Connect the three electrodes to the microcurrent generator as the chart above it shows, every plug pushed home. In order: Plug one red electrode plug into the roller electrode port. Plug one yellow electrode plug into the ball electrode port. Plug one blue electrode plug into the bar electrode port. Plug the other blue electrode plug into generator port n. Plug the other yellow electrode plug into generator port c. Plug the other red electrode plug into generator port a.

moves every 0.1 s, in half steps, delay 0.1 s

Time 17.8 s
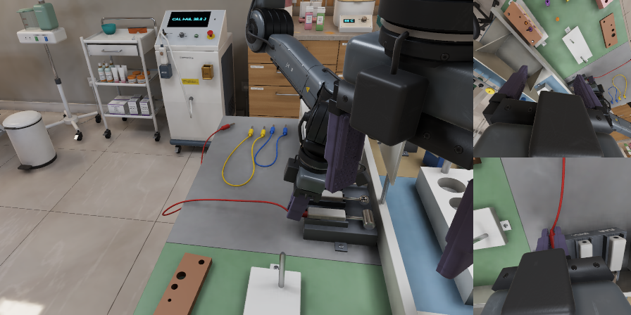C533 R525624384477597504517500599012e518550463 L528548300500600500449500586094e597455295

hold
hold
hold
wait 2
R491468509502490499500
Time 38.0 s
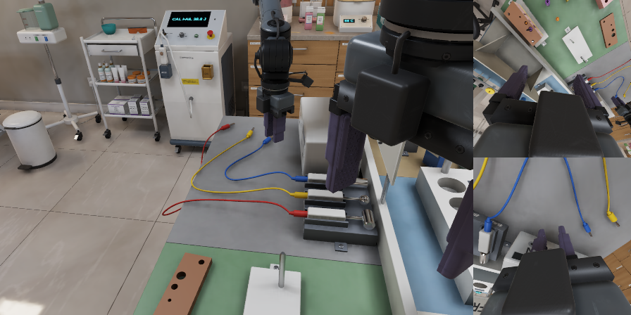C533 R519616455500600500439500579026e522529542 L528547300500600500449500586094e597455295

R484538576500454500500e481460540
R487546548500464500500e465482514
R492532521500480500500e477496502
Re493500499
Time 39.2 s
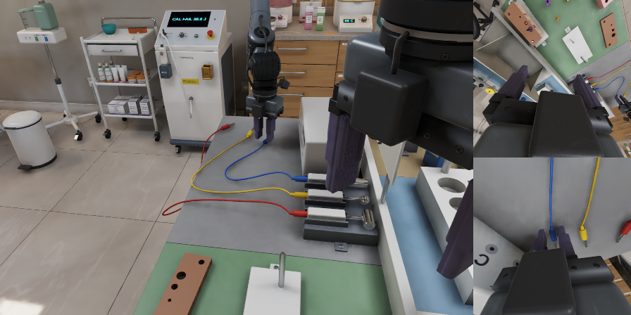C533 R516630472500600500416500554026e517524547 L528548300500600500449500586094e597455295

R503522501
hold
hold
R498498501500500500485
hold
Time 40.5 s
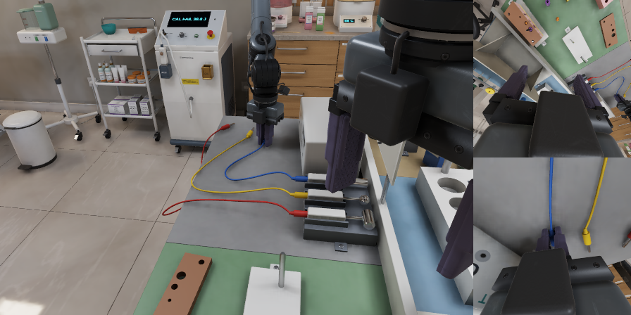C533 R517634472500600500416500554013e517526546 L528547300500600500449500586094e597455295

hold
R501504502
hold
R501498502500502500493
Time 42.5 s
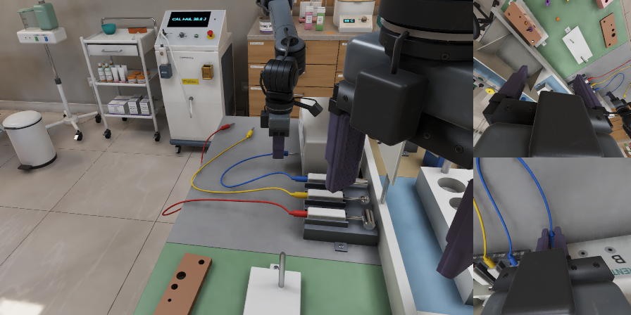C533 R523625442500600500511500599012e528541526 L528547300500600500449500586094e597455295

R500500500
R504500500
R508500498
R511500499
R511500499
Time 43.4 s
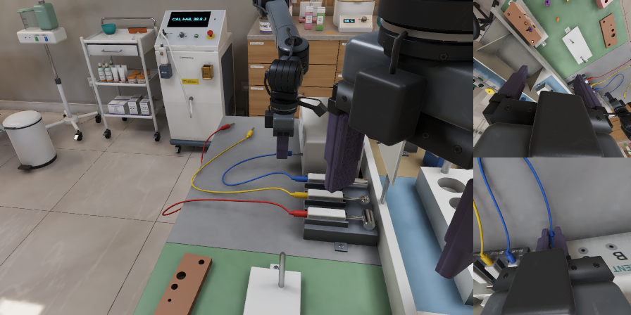C533 R526625442499600500511500599012e524541526 L527548300500600500449500586094e597455295

R519502498
hold
hold
R513500499
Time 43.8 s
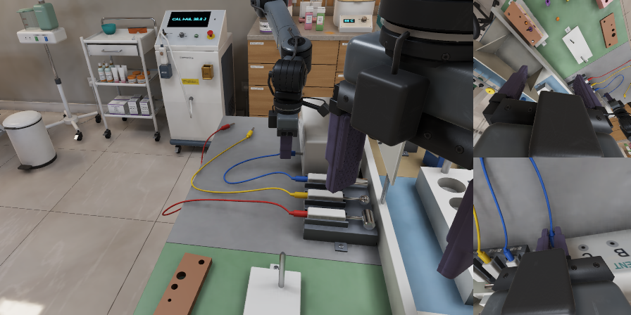C533 R528625441500600500511500599012e524542525 L528548300500600500449500586094e597455295

R523500498499500498500
R529500495
R535498495499500494500
R531498496
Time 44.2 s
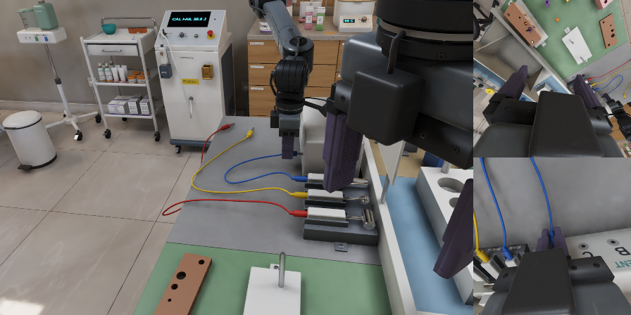C533 R530625441500600500512500599013e523542525 L527548300500600500449500586094e597455295

R536496497
R537496498
R534498502
R533496505
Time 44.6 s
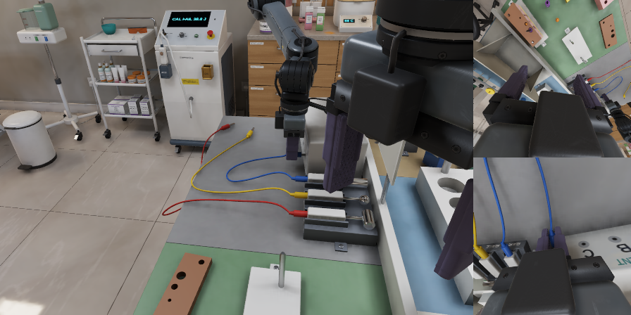C533 R532625440499600499512501599013e522543524 L527547300500600500449500586094e597455295

hold
hold
R533496505
R537496505
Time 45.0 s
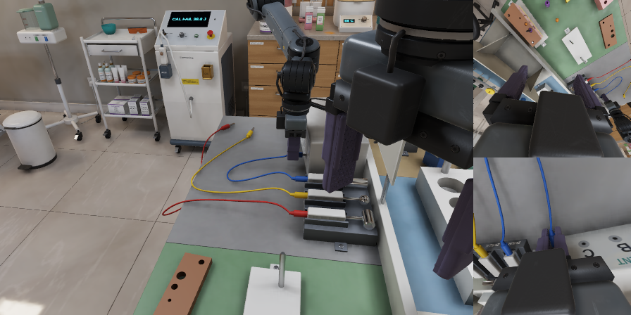C533 R532625440499600499511501599013e521543523 L527547300500600500449500586094e597455295

hold
hold
R542496505
R546496505
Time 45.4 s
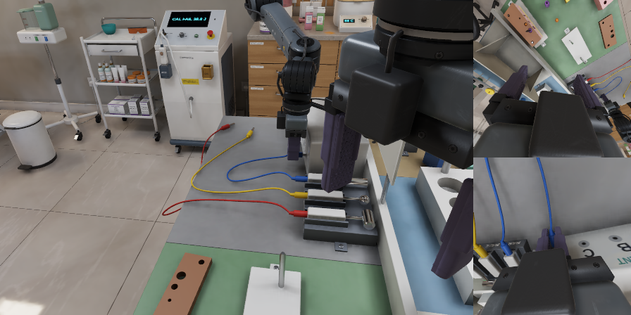C533 R533625440498600499512501599013e520543523 L527547300500600500449500586094e597455295

hold
R542498505
hold
hold
R519500502502500495500
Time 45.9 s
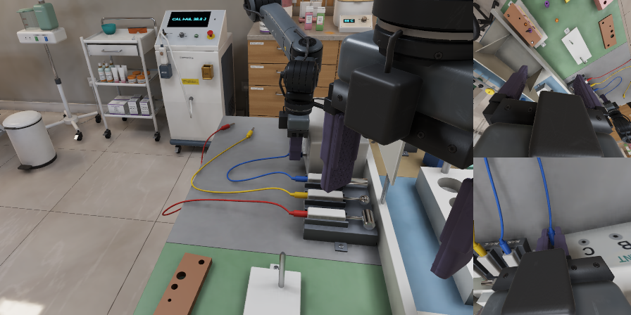C533 R534625440498600499512501599013e519543522 L527547300500600500449500586094e597455295

R504500500503500497510
R500500500501500497508
R500500500
hold
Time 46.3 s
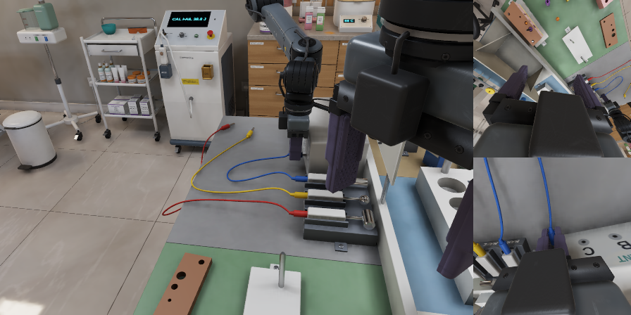C533 R534625440499600500511500599013e520543522 L528548300500600500449500586094e597455295

hold
hold
R497500499
R493500499
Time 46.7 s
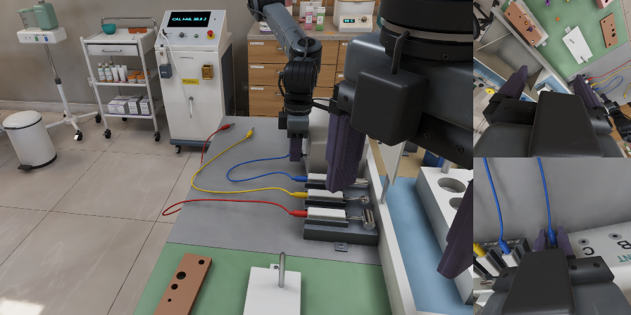C533 R534625440500600500511500599023e521543523 L528548300500600500449500586094e597455295

R487498501
hold
hold
hold
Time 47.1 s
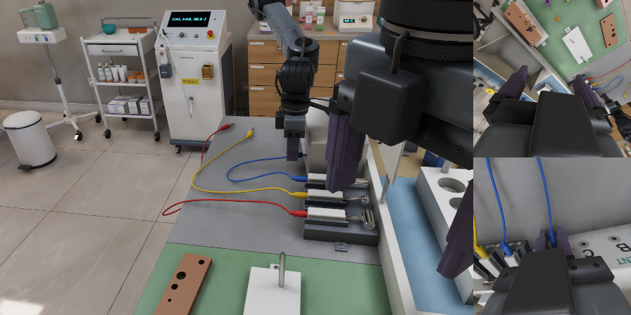C533 R532625440500600500511500599021e522543523 L528548300500600500449500586094e597455295

hold
hold
R500500500500500500479
hold
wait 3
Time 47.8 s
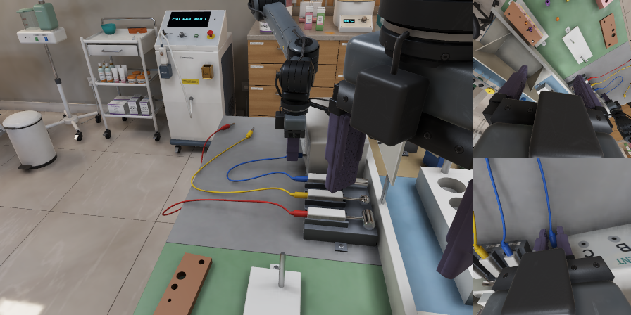C533 R532625440500600500511500599013e522543523 L528547300500600500449500586094e597455295

hold
hold
hold
R508500498500500496500
R514500498499502494500
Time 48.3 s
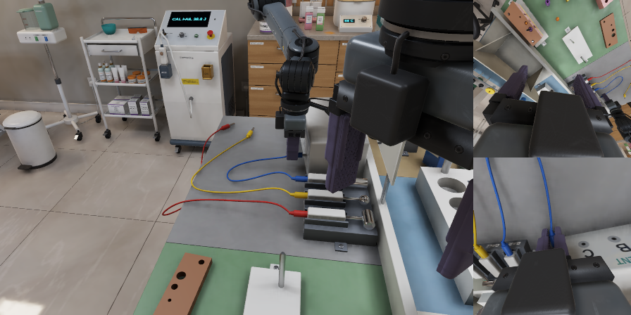C533 R532625440500600500511500599013e523543523 L528547300500600500449500586094e597455295

R521498497
R525498497
R529498495
R533500496
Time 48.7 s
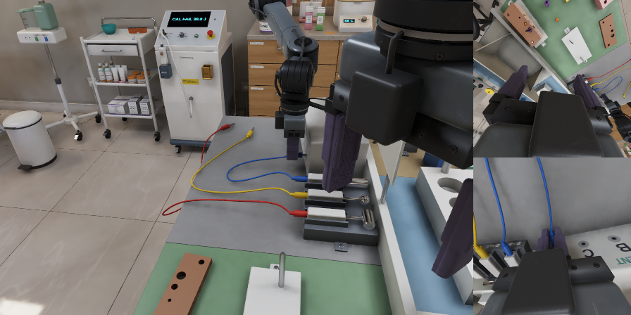C533 R532625440500600500511500599013e523543523 L527547300500600500449500586094e597455295

hold
hold
R537500494
R541500494
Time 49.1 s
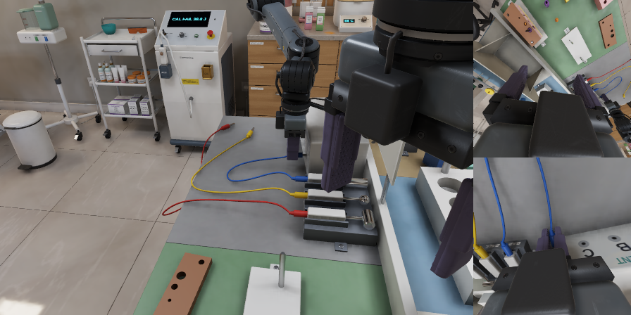C533 R532625440499600500512500599013e521543522 L527548300500600500449500586094e597455295

hold
hold
hold
R541498494
R546498494
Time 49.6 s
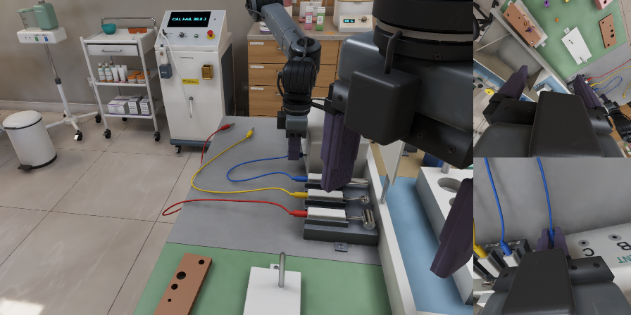C533 R533625440499600500511500599013e521543522 L527548300500600500449500586094e597455295

hold
R540498495
R540498495498500492500
hold
R535498495
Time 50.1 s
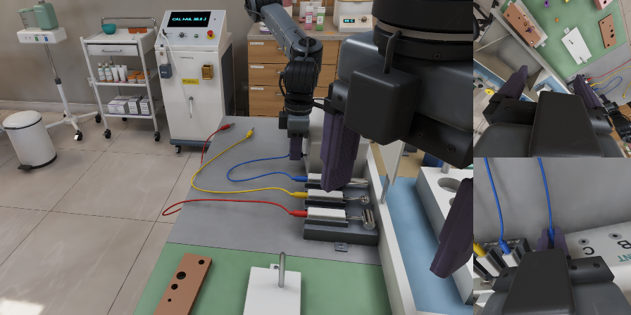C533 R534625440499600500511500599013e520544522 L527547300500600500449500586094e597455295

R520498495499496494500
R505498496499490498500
R501498497
hold
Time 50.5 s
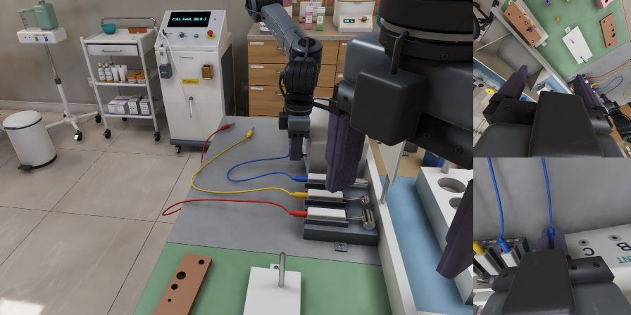C533 R534625439499600500506500600012e520543522 L528547300500600500449500586094e597455295

hold
R514498498500500496500
R525500497499500494500
R534498497
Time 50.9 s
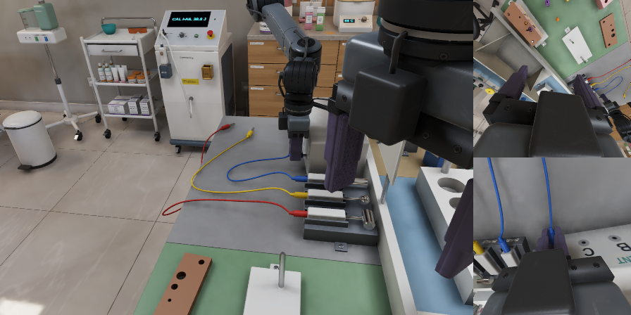C533 R534625439500600500507500600012e521543522 L527547300500600500449500586094e597455295

R540498497
R540500497
R531498496
R531498496
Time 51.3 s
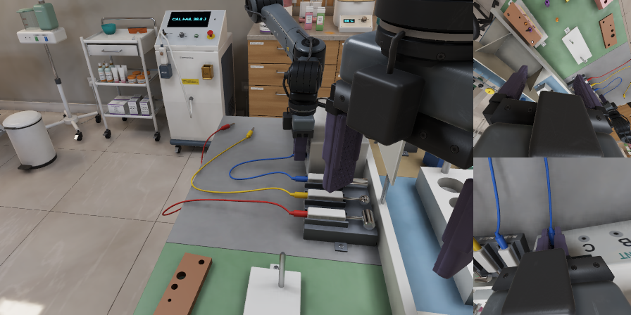C533 R536625439499600500507500600012e520544521 L527547300500600500449500586094e597455295

hold
hold
R514500498500498496514
R502500499501498497500
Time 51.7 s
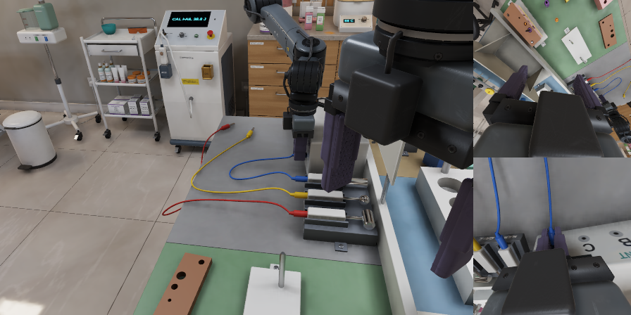C533 R536625439499600500507500600012e519544521 L527547300500600500449500586094e597455295

R500500500
R500500500499500498500
hold
hold
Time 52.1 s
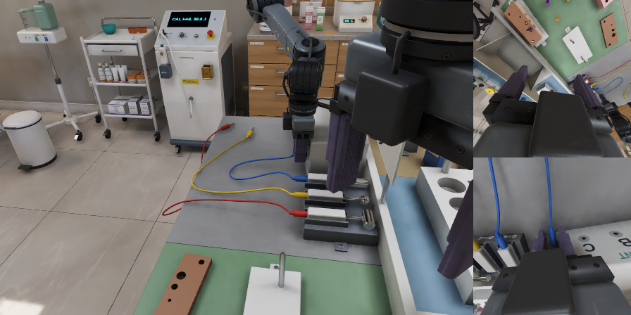C533 R536625439500600500506500600026e520544521 L528548300500600500449500586094e597455295

hold
hold
R490474502500490500500
R477448508500476500500
R460452532500462500500
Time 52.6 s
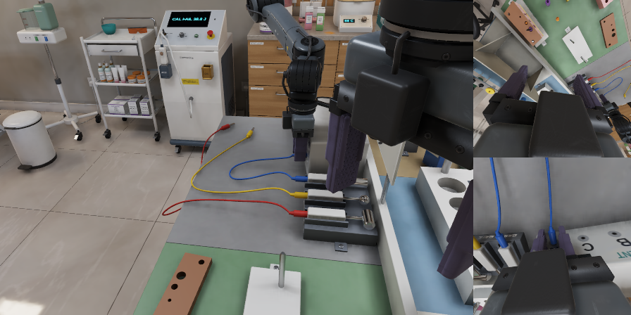C533 R535621439500600500501500600026e515543523 L528547300500600500449500586094e597455295

R453470555500452500500
R451486569500446500500
R446496569500446500500
R447502571500446500500
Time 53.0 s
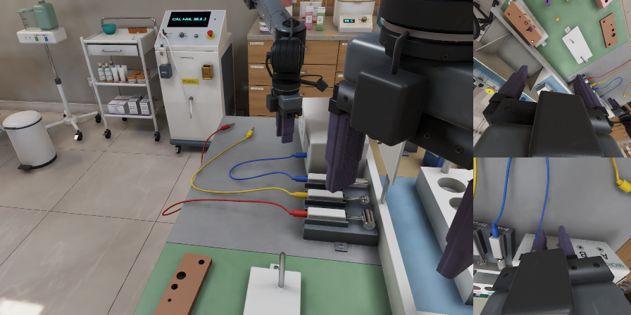C533 R526615449500600500469500595026e518535535 L528548300500600500449500586094e597455295

R447502571501446502500e559450547
R443502573501446502500e547456535
R441504573501446502500
R451514571500448500500
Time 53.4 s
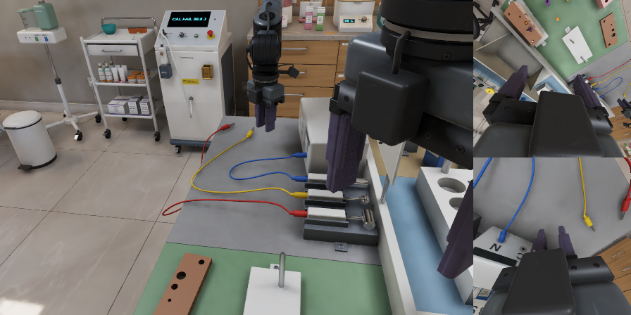C533 R513615467500600500430500571026e535522547 L528547300500600500449500586094e597455295

R454524563500450500500
R464536545500456500500
R474542530500464500500
R489528514500480500500
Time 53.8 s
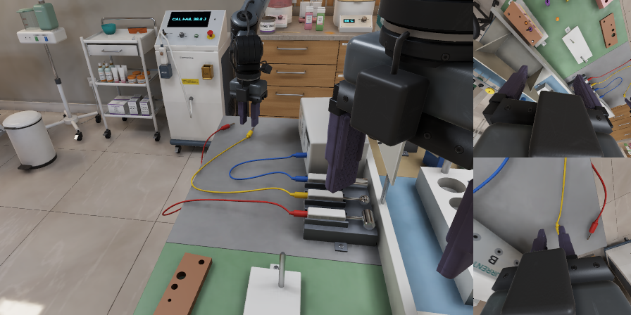C533 R504622479500600500409500541026e527520551 L528548300500600500449500586094e597455295

hold
hold
hold
R503520507500500500500
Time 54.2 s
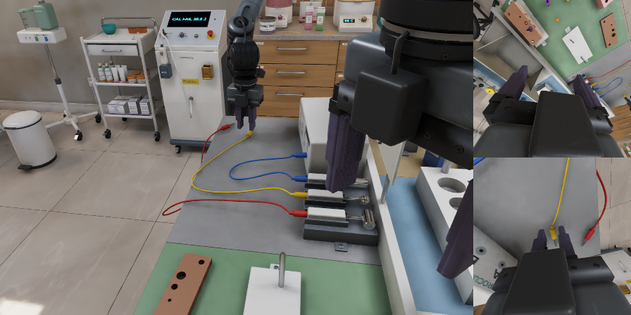C533 R503624480500600500407500536026e526520551 L528547300500600500449500586094e597455295

R509542515500498500500
R509544514
R503536507
R501520502
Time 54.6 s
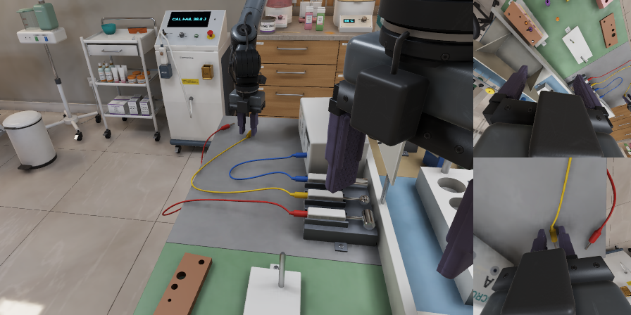C533 R505631483500600500406500535026e525521550 L528548300500600500449500586094e597455295

R501506502500498500500
hold
R500500500500500500485
hold
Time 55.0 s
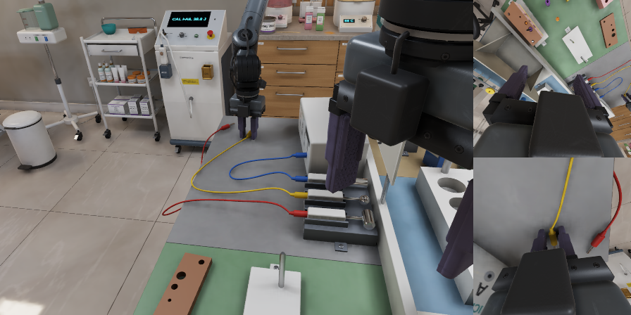C533 R505634483500600500406500534026e525521549 L528547300500600500449500586094e597455295

hold
hold
hold
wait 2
R500504500
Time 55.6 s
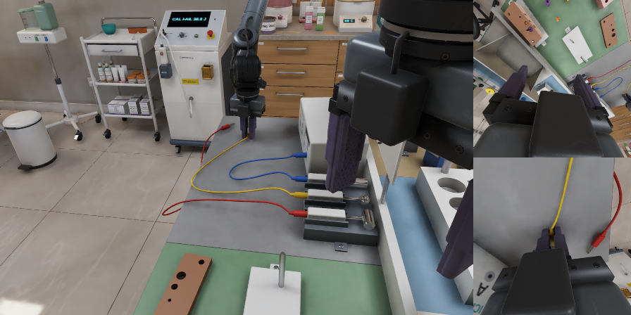C533 R505634483500600500406500535013e525521549 L528547300500600500449500586094e597455295

R500508500
R500508500
hold
hold
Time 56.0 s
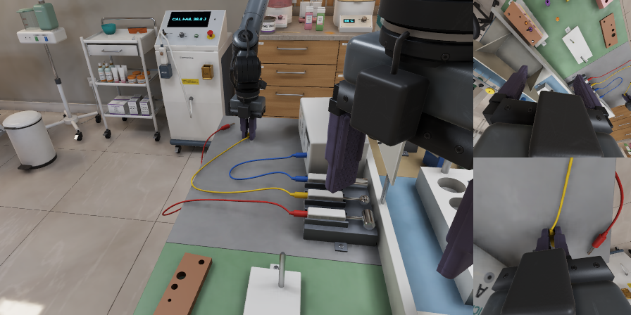C533 R505634483500600500406500535013e525522549 L528548300500600500449500586094e597455295

R498476501500512500493
R499450498500526500493
R507438490500540500493
R512440479500552500500
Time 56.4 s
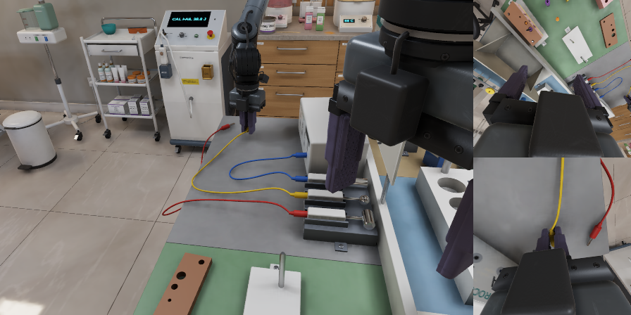C533 R505625482500600500414500551013e530519551 L528548300500600500449500586094e597455295

R522456461500556500500
R530474446500556500500
R535488438500558500500
R535496438501558502500
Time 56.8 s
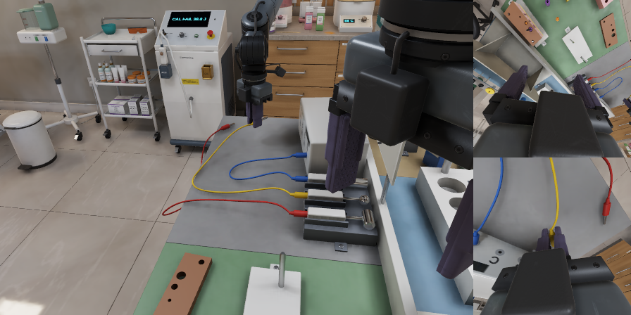C533 R511619472500600500444501583012e542522545 L528547300500600500449500586094e597455295

R537500437501556502500
R536504439500556500500
R539510447500554500500e468538469
R542516456500550500500e470536470
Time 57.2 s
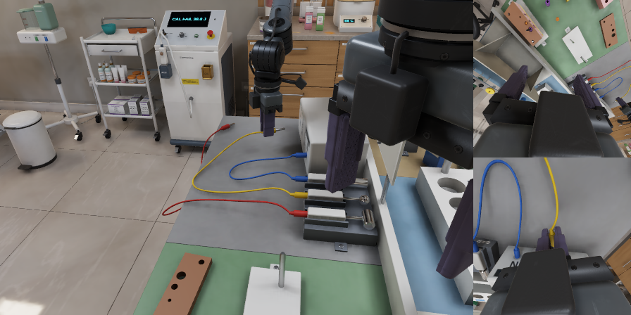C533 R520620458500600500484500599012e536530539 L528547300500600500449500586094e597455295

R537524474500540500500e490526474
R536530488500528500500
R522520496500516500500
R506506499
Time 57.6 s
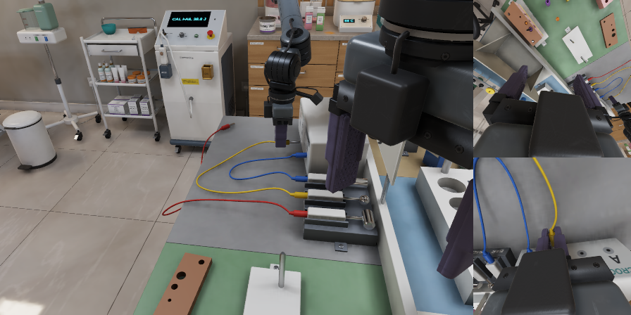C533 R527625454500600500506500600012e535534535 L528547300500600500449500586094e597455295

hold
hold
hold
R504500500
R509500500
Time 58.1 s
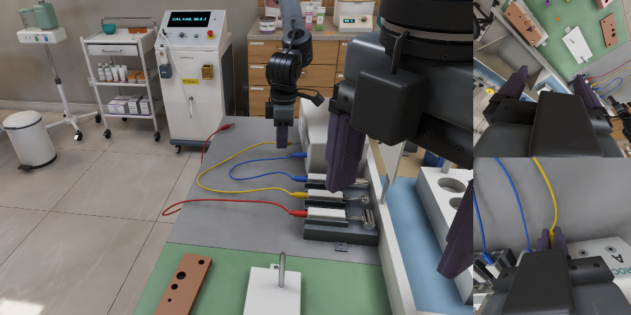C533 R527625455500600500507500600012e536534535 L528547300500600500449500586094e597455295

R511500499
R511500499
R511500499
R511500499
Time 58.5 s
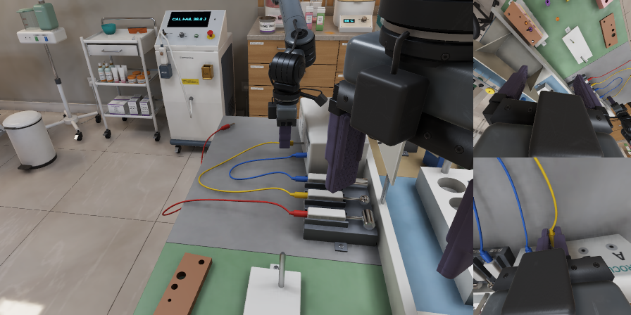C533 R529625454500600500506500600012e535534535 L528547300500600500449500586094e597455295

R511500499
R511500499
hold
hold
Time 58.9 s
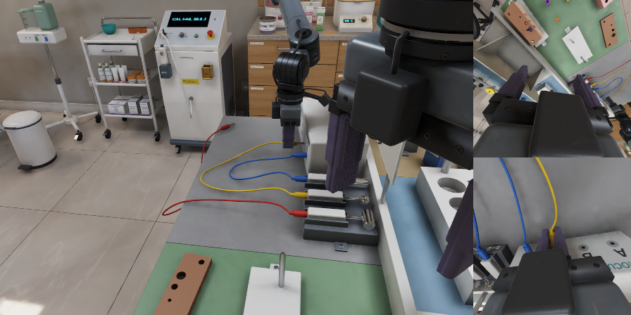C533 R531625454500600500506500600012e534535534 L528547300500600500449500586094e597455295

R513500499499500498500
R523500498
R530500497500500496500
R528500498
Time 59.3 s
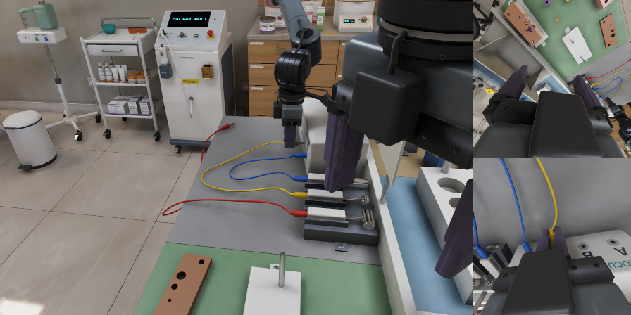C533 R533625454500600500507500600012e534535534 L528547300500600500449500586094e597455295

R531500496500500496500
R536500497
R536500497
R530500497
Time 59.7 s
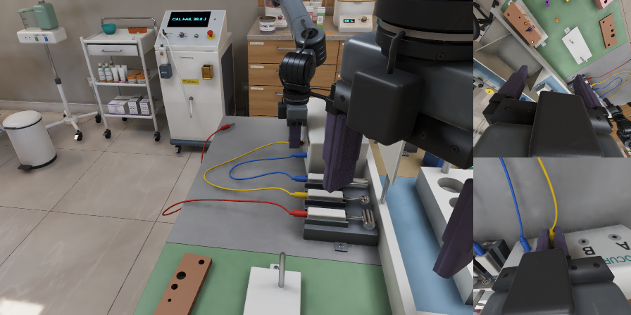C533 R536625454500600500507500600013e534535533 L527547300500600500449500586094e597455295

hold
hold
hold
R513500499499498498514
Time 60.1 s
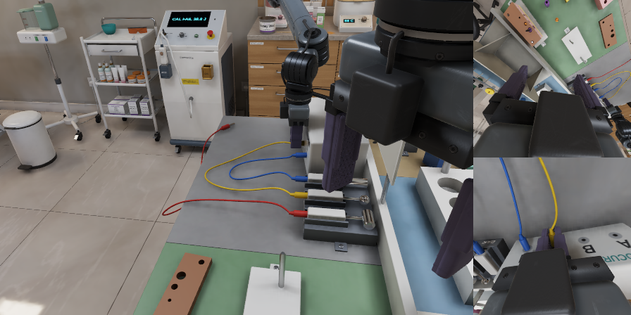C533 R536625454500600500507500600012e534536533 L527547300500600500449500586094e597455295

R502500499
R499500498500500500500
hold
hold
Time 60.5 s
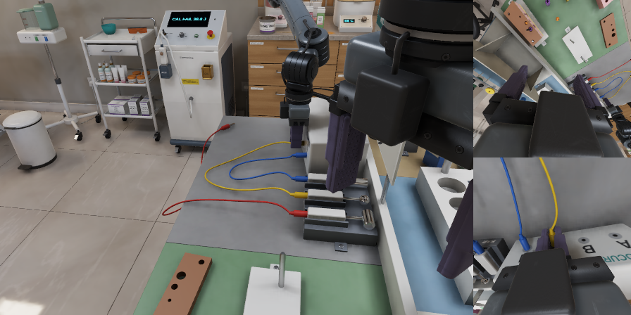C533 R536625454499600500506500600026e533536533 L528548300500600500449500586094e597455295

hold
hold
hold
R486470504500492500500
R470444512500482500500
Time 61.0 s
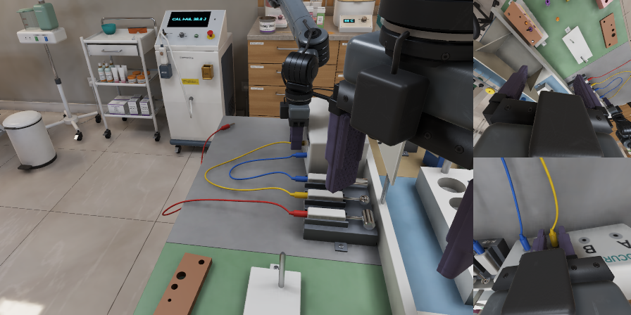C533 R535622454500600500504500600026e531535534 L528547300500600500449500586094e597455295

R447454529500474500500
R435474545499470498500e522444558
R430488554500466500500e555438556
R427496556500466500500e565448536
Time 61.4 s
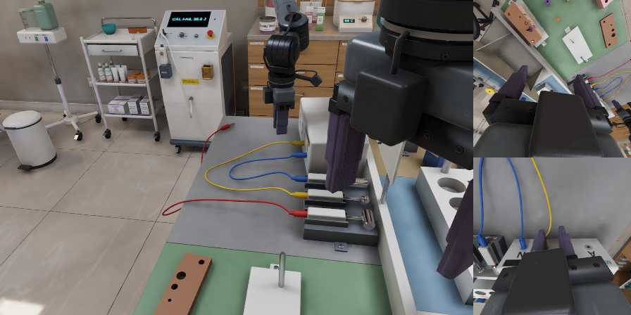C533 R522615463500600500482500598026e532526545 L528548300500600500449500586094e597455295

R426500554500468500500
R424500559500466500500
R422502565500462500500
R416502570501460502500e535520462
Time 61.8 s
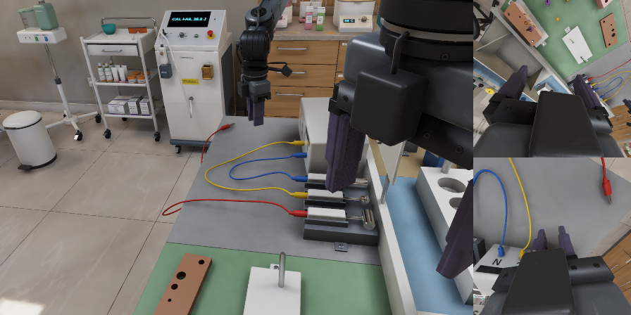C533 R506615476500600499457501590026e551522542 L528548300500600500449500586094e597455295

R412502572503460501500e489530476
R417510567502462499500e454526497
R426522559500464500500
R445536543500470500500
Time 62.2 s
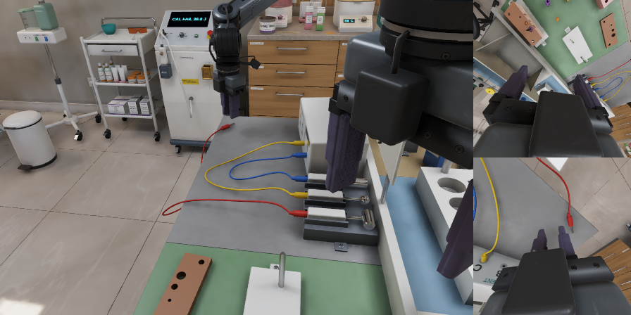C533 R488618490500600500433500574026e543526542 L528547300500600500449500586094e597455295

R466544527502476499500
R485530509502486499500
R495510503
hold
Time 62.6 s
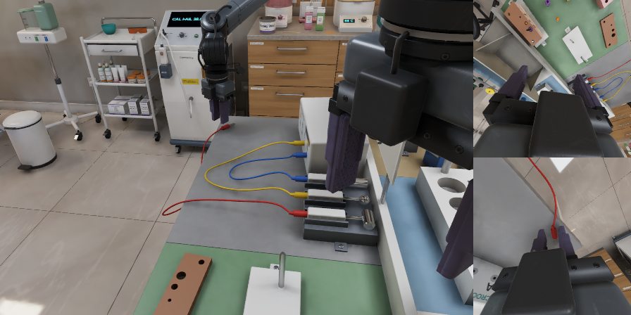C533 R483624494500600500424500566026e537526543 L528547300500600500449500586094e597455295

hold
hold
hold
R505522506500504500500
R509542514500506500500
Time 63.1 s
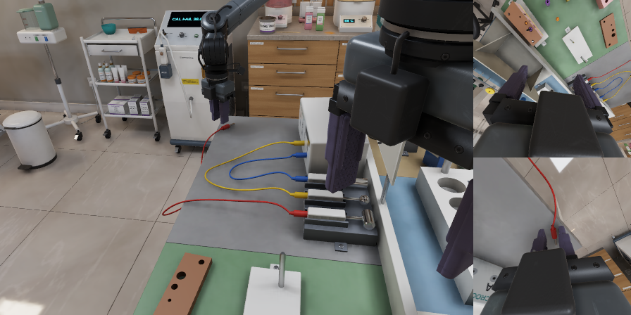C533 R483625494500600500425500566026e537526543 L528547300500600500449500586094e597455295

R510544513500504500500
R503534507498504501500
R501520502
hold
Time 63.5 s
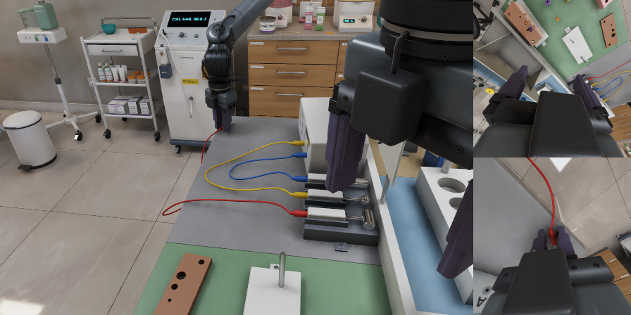C533 R485633496500600500427500569026e537527543 L528547300500600500449500586094e597455295

hold
R500500500500500500486
hold
hold
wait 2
